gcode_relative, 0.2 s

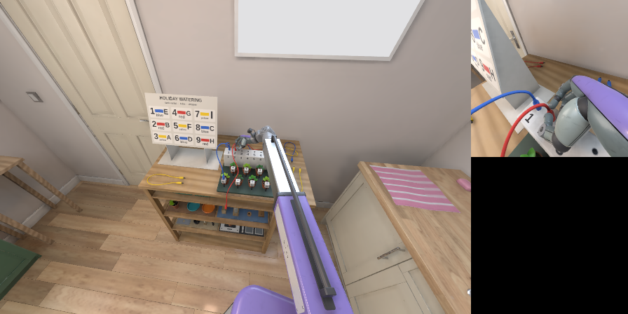R 770 445 1045, -50 54 -68, 81 57 -14, 0, tips 18 35 104, 19 58 103, 7 35 83, -8 31 76, -18 32 67. Base. Head 18 43. Camera 35 198 1685, 70 23 -68, 31 -95 0

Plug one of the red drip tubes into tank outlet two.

G91 G1 X3.7 Y-5.1 Z5.7 A0.0 B0.0 C0.0 S7.4
M100 (thumb) 0.0 -1.9 0.6
M100 (index) -0.2 2.4 0.6
M100 (ring) 0.0 0.3 1.4
M100 (little) 0.0 0.1 1.1
